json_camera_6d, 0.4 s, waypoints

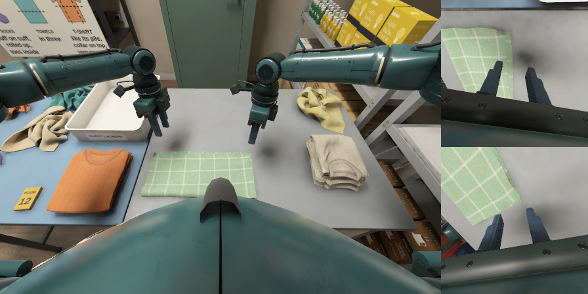R 104 -36 569, -8 72 69, 28 -65 71, 39. L -192 -61 586, 5 74 68, 25 -66 71, 39. Base. Head 0 53. Camera 1347, 0 -61 -79
{"right": {"position": [0.104, -0.036, 0.569], "rotation": [-0.955, -0.254, 0.150, 0.284, -0.650, 0.705], "gripper": 0.039}, "left": {"position": [-0.192, -0.061, 0.586], "rotation": [-0.968, -0.134, 0.214, 0.248, -0.664, 0.705], "gripper": 0.039}, "base": [0.000, 0.000, 0.000], "head": [0.000, 0.919]}

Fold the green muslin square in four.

{"right": {"position": [0.113, 0.013, 0.525], "rotation": [-0.731, -0.579, 0.360, 0.676, -0.543, 0.499], "gripper": 0.039}, "left": {"position": [-0.134, -0.062, 0.568], "rotation": [-0.844, -0.353, 0.403, 0.536, -0.585, 0.609], "gripper": 0.039}, "base": [0.000, 0.000, 0.000], "head": [0.000, 0.918]}
